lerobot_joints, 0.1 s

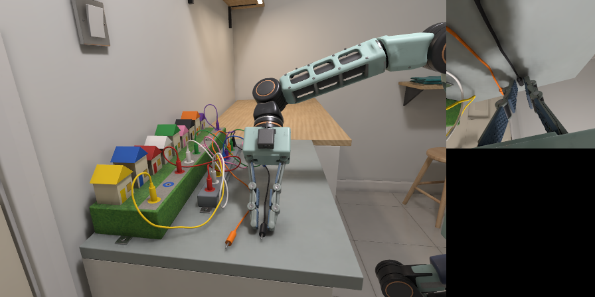R joints -11 32 -13 79 54 77 75, 588 229 24, 1 71 -71, -100 2 0, 18. Torso joints 43. Base. Camera 559 659 303, 21 -93 -31, -98 -21 -5
{"j1.pos": -11.5, "j2.pos": 31.5, "j3.pos": -12.5, "j4.pos": 78.9, "j5.pos": 53.7, "j6.pos": 76.6, "j7.pos": 75.3, "grip.pos": 13, "t1.pos": 43.1, "forward.pos": 0.0, "left.pos": 0.0, "turn_left.pos": 0.0}

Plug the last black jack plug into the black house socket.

{"j1.pos": -11.4, "j2.pos": 31.5, "j3.pos": -12.5, "j4.pos": 79.0, "j5.pos": 53.7, "j6.pos": 76.6, "j7.pos": 75.2, "grip.pos": 0, "t1.pos": 43.1, "forward.pos": 0.0, "left.pos": -0.1, "turn_left.pos": 0.0}
